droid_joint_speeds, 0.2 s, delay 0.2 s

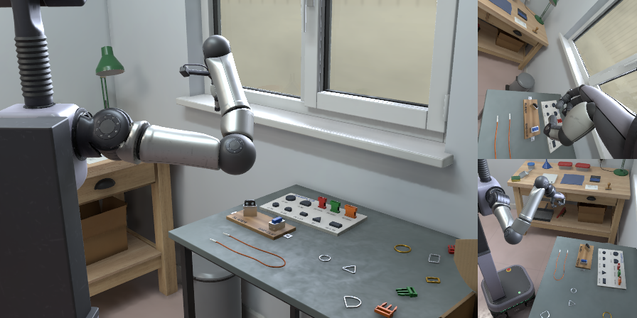R joints 145 105 80 122 90 99 -162, 347 -362 410, 0 0 -100, 100 0 0, 7, tips 14 25 90, 15 54 91, 5 36 62, -9 34 55. Torso joints 827. Base. Camera -1096 -575 742, 95 11 -31, 10 -99 -2

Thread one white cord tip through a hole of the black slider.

[0.00, 0.01, 0.01, 0.00, 0.00, 0.01, -0.01, 0.90, 0.000, 0.000, 0.000, 0.000, 0.000, 0.000, 0.000, 0.000, 0.000, 0.000, 0.000, 0.000, 0.000, 0.001, 0.006, 0.07]
